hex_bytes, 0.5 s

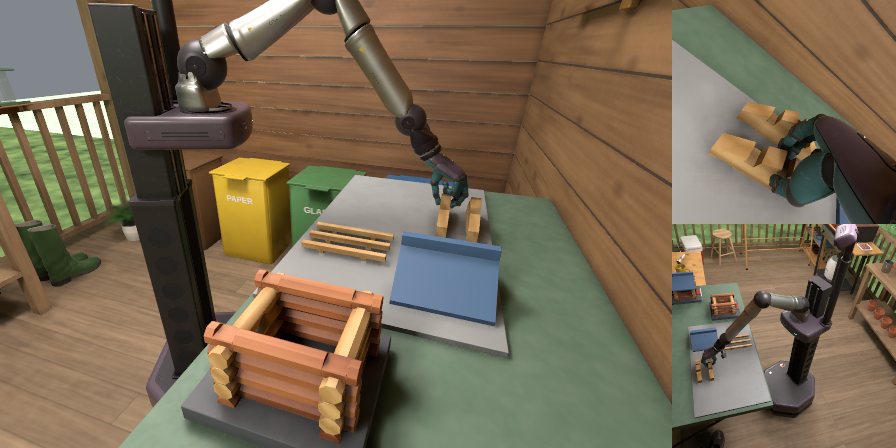R 300 361 861, 0 100 0, 95 0 -31, 20, tips 15 29 124, 23 64 125, 6 64 125, -10 40 64, -21 39 57. Base. Camera 438, 1 45 89, 100 -2 0

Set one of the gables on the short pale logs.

65886050C7ED8037FFF3880180E7FC7FF7EE7FA8027E88058027FE7CF80080B7CF800800800
